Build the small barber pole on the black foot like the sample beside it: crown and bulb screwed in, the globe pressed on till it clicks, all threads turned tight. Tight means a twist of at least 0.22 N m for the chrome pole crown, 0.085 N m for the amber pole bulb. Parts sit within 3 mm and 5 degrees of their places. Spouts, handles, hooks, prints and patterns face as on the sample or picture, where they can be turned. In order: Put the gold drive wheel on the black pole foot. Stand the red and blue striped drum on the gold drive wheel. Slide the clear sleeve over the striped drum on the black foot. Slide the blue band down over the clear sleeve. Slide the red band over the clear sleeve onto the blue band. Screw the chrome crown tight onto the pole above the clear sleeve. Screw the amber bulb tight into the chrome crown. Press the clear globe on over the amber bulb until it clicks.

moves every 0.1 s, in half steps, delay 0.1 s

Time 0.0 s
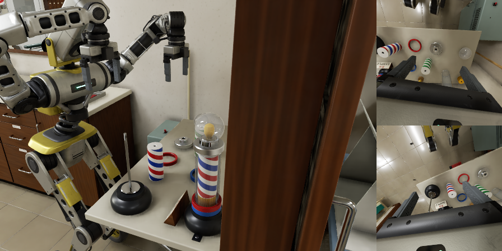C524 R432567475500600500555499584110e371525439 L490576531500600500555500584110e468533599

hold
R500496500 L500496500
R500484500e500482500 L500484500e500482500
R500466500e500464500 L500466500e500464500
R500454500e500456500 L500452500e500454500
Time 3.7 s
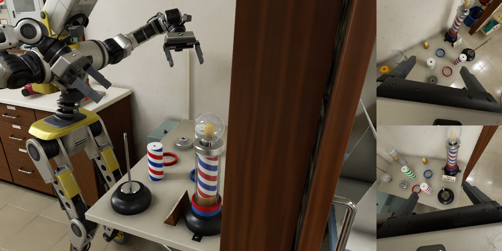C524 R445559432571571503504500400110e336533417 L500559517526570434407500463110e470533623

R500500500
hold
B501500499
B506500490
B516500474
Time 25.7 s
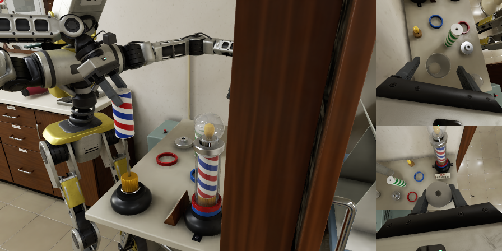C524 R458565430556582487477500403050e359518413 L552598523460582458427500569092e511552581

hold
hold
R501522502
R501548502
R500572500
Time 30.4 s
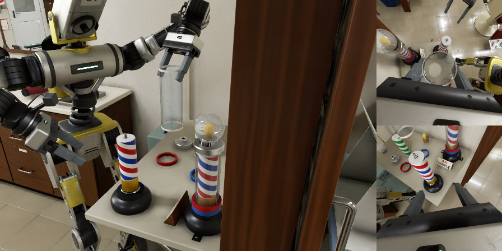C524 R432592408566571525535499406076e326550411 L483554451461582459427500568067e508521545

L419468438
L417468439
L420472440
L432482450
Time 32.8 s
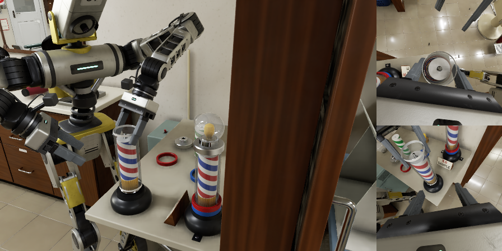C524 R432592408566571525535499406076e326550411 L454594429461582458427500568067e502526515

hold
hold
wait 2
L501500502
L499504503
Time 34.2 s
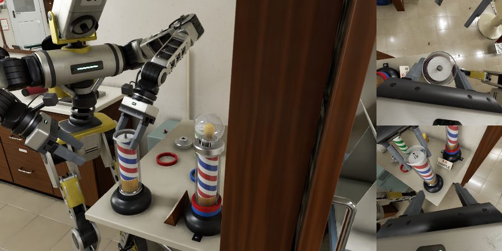C524 R432592408566571525535499407076e326550411 L454597429461582458427500568067e502527515

L502500499500500500525
hold
hold
hold
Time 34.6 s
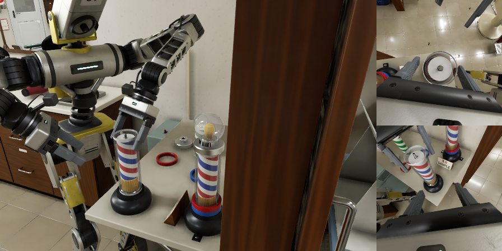C524 R432592408566571525535499407076e326550411 L454597429461582458427500568092e502527515

hold
hold
L511478512
L522456525498502501500
L533452533492506506500
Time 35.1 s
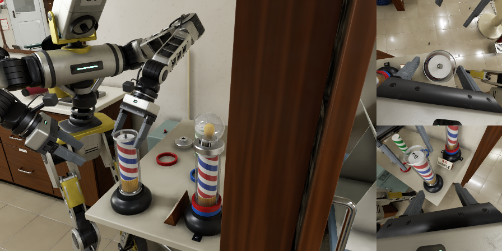C524 R432592408566571525535499407076e326550411 L455594431461582458427500568092e502527516

L541470535488512511500
L555512537488512513500
L567550538490512512500
L572570540492510511500e536576558
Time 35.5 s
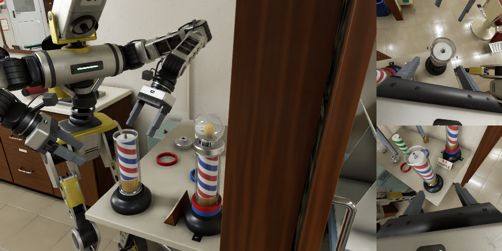C524 R432592408567571525535499407076e326550411 L465592439452575455432501574092e511533529

L575572540492508511500
L575572540493508508500
L574572539493510508510
L574570539493508508500
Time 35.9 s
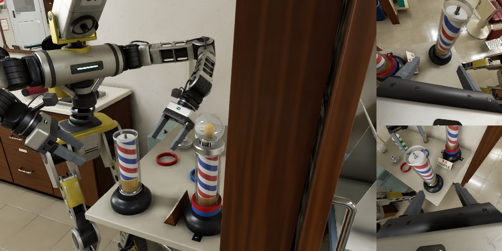C524 R432592408566571525535499406076e326550411 L481607447444569454437500578092e517549541

L573570541493508508500
L573570541493508508500
L574572539495508507500
L574572539495508507500e495542496
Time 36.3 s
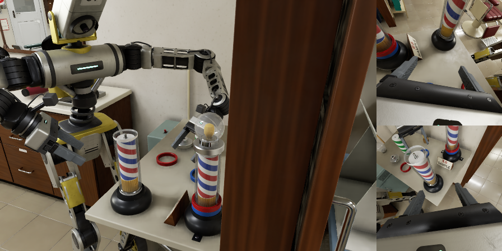C524 R432592408566571525535499406076e326550411 L497622456436562455442500582102e518563547

L569568539495508507500e494540485
L559556533495506507500e493538481
L546544524496504505500
L528528515
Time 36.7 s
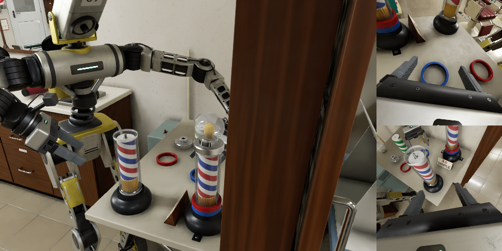C524 R432592408566571525535499406076e326550411 L511636464431557456446500584102e517572545

L515514508500502500500
L506506504
L502502499500500500500
hold
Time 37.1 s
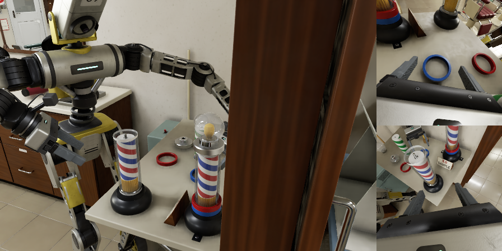C524 R432592408566571525535499406076e326550411 L514639465430556456447501585102e516575542

L500500500
L500504500
L494516496
L486530491501500502500
L486534489
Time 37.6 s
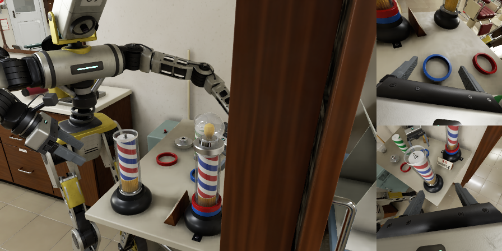C524 R432592408566571525535499407076e326550411 L514640465430556456447501585102e516576542

L489530492
L493520495
L496512497
L499504498
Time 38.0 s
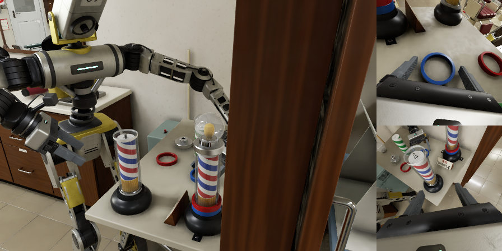C524 R432592408566571525535499407076e326550411 L511646463429556456447500585102e514580539

hold
L500500500500500500460
L500500500500500500460
L500500500500500500460
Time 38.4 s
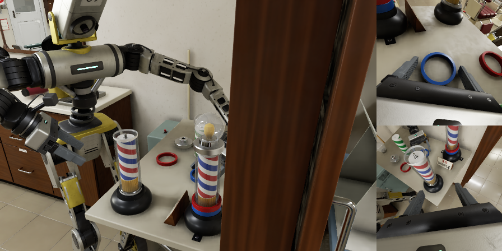C524 R432592408566571525535499407076e326550411 L511647463430556456447500585085e514580539

L500500500500500500490
L500500500500500500490
L500500500500500500490
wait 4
L497474499
L492446497
L480424488500502500500
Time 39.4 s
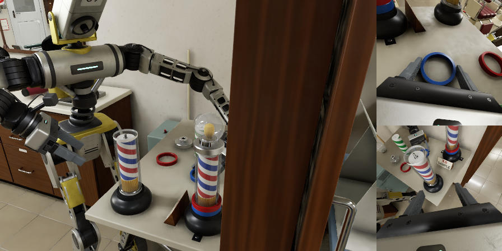C524 R432592408566571525535499406076e326550411 L511645463429556456447500585083e515579540

L465414480500504500500
L459410476500504500500e509448513
L456410475500504500500
L456410475500504500500
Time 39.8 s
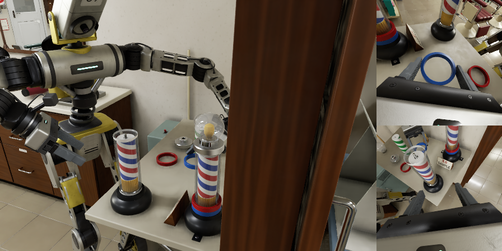C524 R432592408566571525535499406076e326549411 L504627459429556457449500586083e517569544

L455412474500504500500
L452414473499504503500
L449416470499506503500
Re498500501 L446418469500506500500e498460479
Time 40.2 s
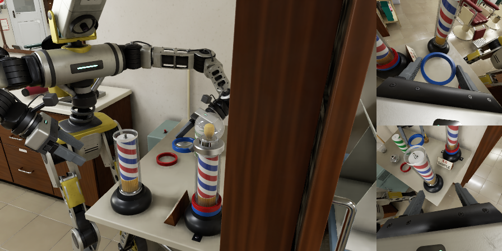C524 R432592408566571525535499407076e326549411 L494608454428556459451500587083e518561544

L442422467500506500500e496458475
L437428465500504500500e494462471
L433432462500506500500
L427442459498506501500
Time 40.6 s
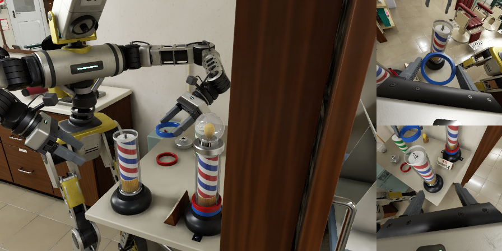C524 R432592408566571525535499407076e326549411 L482592447426556462455500589083e517553539

L423454454498506501500
L417470453500508500500
L417486453500508500500e477486433
L431504461499506503500e480494447
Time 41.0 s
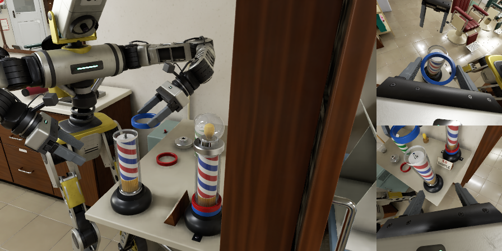C524 R432592408566571525535499406076e326549411 L465581437424556466459500591083e514548527

L451516471
L474518484500502500500
L490514494
L497508499
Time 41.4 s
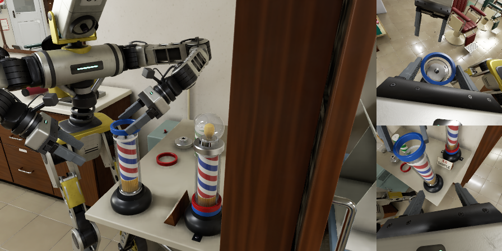C524 R432592408566571525535499407076e326549411 L454584431423556469463500593083e511548518

hold
hold
hold
L500502500
L500504500
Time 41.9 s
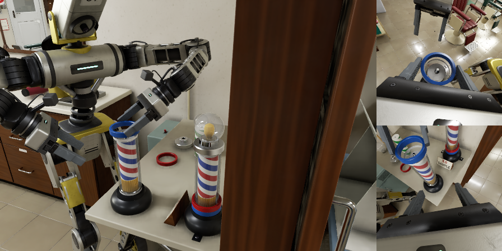C524 R432592408566571525535499407076e326549411 L454585430423556469463500593083e510548518

L501508502
L501510502
L502510499
L502510499
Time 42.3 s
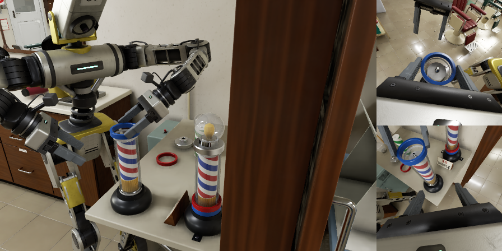C524 R432592408566571525535499406076e326549411 L454586431423556469463500593083e511549518

L500510500
hold
hold
hold
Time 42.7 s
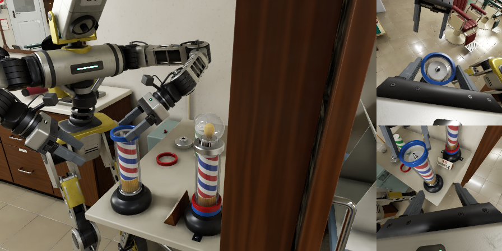C524 R432592408566571525535499406076e326549411 L454588430423556469463500593083e511550518

L500524500
L500550500
L500574500
L500586500
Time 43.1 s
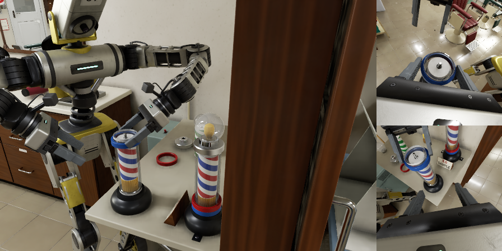C524 R432592408566571525535499406076e326549411 L454595430423556469463500593083e511553517

L500594500
L500596500e494550492
L500596500e490550489
L501592497e487550488
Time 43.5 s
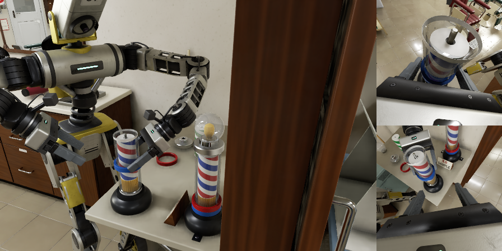C524 R432592408566571525535499406076e326549411 L454615431423556469463500593083e510564516

L500578500e488544490
L500562500e489534492
L500542500
L500528500
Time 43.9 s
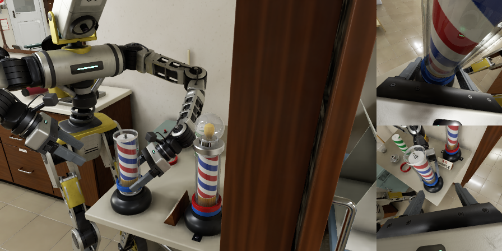C524 R432592408566571525535499406076e326549411 L454631430423556469463500593083e508573514

L500518500
L500510500500500500519
hold
hold
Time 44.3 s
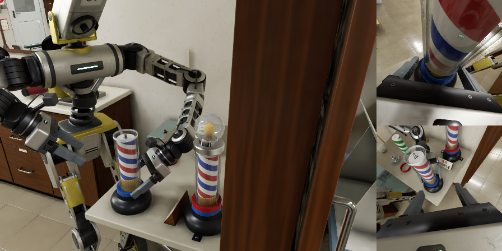C524 R432592408566571525535499406076e326549411 L454634430423556469463500593102e506576513

hold
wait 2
L523486511
L547474525500504500500
L559474553498520501500
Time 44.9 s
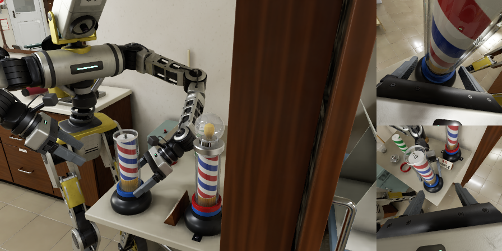C524 R432592408566571525535499407076e326549411 L457632432423556469463500593102e507575514

L557486581500538500500
L549504605500552500500
L538516618500564500500e504498507
L533524622500570500500e500496496
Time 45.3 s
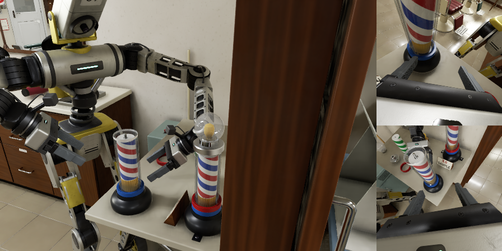C524 R432592408566571525535499407076e326549411 L468631450417556493492501600102e511574521

L535524621502572499500e498500496
L536526623502572499500e499504498
L536526619502570499500e501500502
L532522598502560499500e501498502
